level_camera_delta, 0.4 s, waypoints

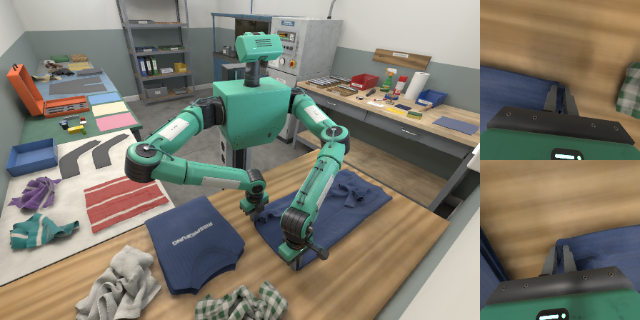R 80 720 606, 7 100 5, 82 -9 56, 14. L 211 719 401, 16 99 -7, -82 9 -57, 13. Base. Camera 1555, 2 58 82, 100 -3 0

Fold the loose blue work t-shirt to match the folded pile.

R505502503500500500491 L505503504501500500492 B500500500
